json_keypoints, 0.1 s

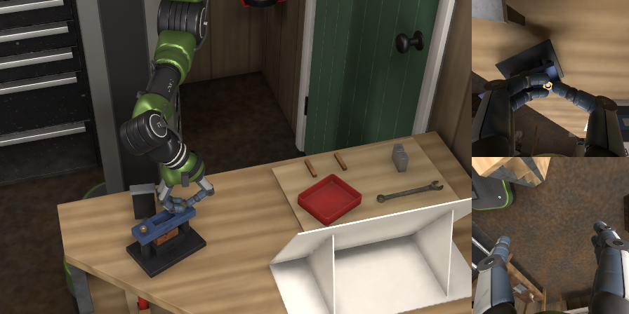R 661 -198 184, 0 0 -100, 100 0 0, 126, tips 0 -75 146, 12 74 147, -12 74 147. L 542 246 100, 0 0 -100, -26 96 0, 3, tips 0 11 129, 12 -10 130, -12 -9 130. Base. Camera 1667 448 1285, -74 -6 -67, -8 100 0
{"right": {"points": [661.4, -198.3, 304.2, 588.0, -198.3, 184.5, 734.1, -198.3, 184.0], "thumb": [0.0, -74.9, 145.6], "index": [11.5, 73.6, 146.7], "middle": [-11.5, 73.6, 146.7]}, "left": {"points": [541.3, 246.2, 220.1, 538.6, 256.7, 100.0, 544.7, 234.7, 100.1], "thumb": [0.0, 10.6, 128.7], "index": [11.5, -9.6, 130.5], "middle": [-11.5, -8.9, 130.4]}, "base": [0.0, 0.0, 0.000]}

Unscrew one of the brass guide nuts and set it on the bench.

{"right": {"points": [661.5, -198.4, 304.1, 588.0, -198.4, 184.4, 734.1, -198.4, 183.8]}, "left": {"points": [541.6, 246.1, 224.2, 539.2, 255.4, 104.2, 544.5, 235.8, 104.3], "thumb": [0.0, 9.2, 128.1], "index": [11.5, -8.1, 129.8], "middle": [-11.5, -7.9, 130.0]}, "base": [0.1, -0.1, 0.000]}
